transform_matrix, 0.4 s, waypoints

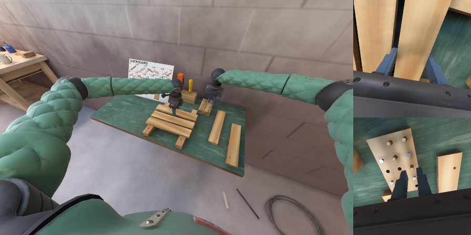R 892 -113 81, 0 0 -100, -21 -98 0, 19. L 762 135 56, 0 0 -100, 98 -22 0, 57. Base. Head 11 45. Camera 146 16 641, 68 13 -72, 18 -98 0
right matrix: 0.977 -0.213 -0.002 0.892 -0.213 -0.977 -0.002 -0.113 -0.002 0.002 -1.000 0.081; gripper: 0.019
left matrix: 0.215 0.977 0.005 0.762 0.977 -0.215 0.003 0.135 0.004 0.004 -1.000 0.056; gripper: 0.057
base: 0.000 0.000 0.000
head: 0.184 0.790

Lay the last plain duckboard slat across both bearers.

right matrix: 0.975 -0.221 0.005 0.892 -0.221 -0.975 0.000 -0.114 0.005 -0.001 -1.000 0.081
left matrix: 0.216 0.976 0.000 0.762 0.976 -0.216 -0.006 0.135 -0.006 0.001 -1.000 0.049; gripper: 0.047
head: 0.183 0.790
